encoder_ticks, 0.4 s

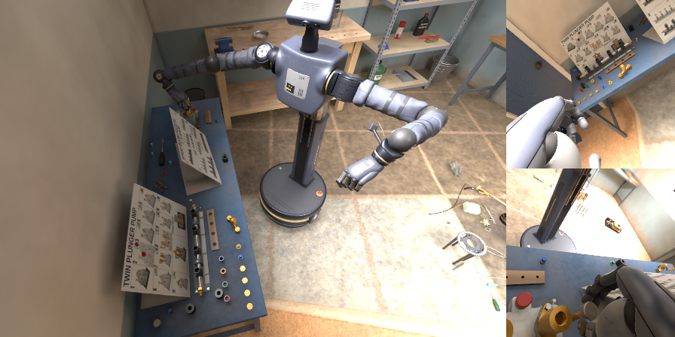R joints 47 65 -35 41 94 -114 -134, 397 -604 961, 0 0 -100, -28 96 1, 18, tips 15 31 124, 23 63 124, 6 64 124, -9 40 61, -21 39 55. L joints 110 100 -94 109 104 -71 -19, 419 460 1154, 0 0 -100, -88 48 0, 23, tips 17 -21 106, 16 -73 108, 6 -44 74, -10 -40 66, -21 -39 60. Torso joints 773. Base. Camera 998 563 1860, -45 -45 -77, -68 73 -4
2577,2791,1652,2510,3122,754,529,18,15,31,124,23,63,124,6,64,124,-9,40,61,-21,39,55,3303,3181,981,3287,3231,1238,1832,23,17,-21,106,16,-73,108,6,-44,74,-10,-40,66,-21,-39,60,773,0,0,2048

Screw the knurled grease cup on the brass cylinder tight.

2335,2932,1719,2678,3401,1027,859,3,17,50,118,22,55,122,6,56,121,-9,40,58,-20,39,53,3304,3180,983,3286,3232,1235,1833,23,17,-21,106,16,-73,108,6,-44,74,-10,-40,66,-21,-39,60,771,0,0,2048
